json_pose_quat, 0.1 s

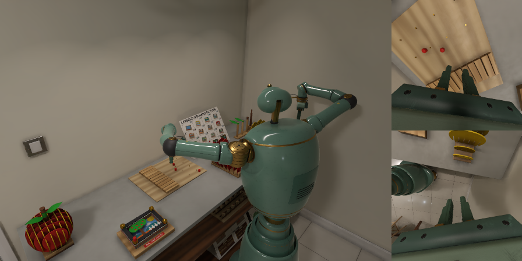R 316 -512 289, 0 0 -100, 61 -79 0, 18. L 535 389 127, -1 0 -100, -88 48 1, 26. Base. Camera -654 886 952, 78 -45 -44, -51 -86 -2
{"right": {"position": [0.316, -0.512, 0.289], "rotation": [0.001, -0.947, -0.322, -0.001], "gripper": 0.018}, "left": {"position": [0.535, 0.389, 0.127], "rotation": [0.007, 0.510, -0.860, -0.003], "gripper": 0.026}, "base": [0.000, 0.000, 0.000]}

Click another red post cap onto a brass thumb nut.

{"right": {"position": [0.315, -0.512, 0.289], "rotation": [0.002, -0.947, -0.322, -0.002]}, "left": {"position": [0.557, 0.370, 0.107], "rotation": [0.004, 0.514, -0.858, -0.001]}}
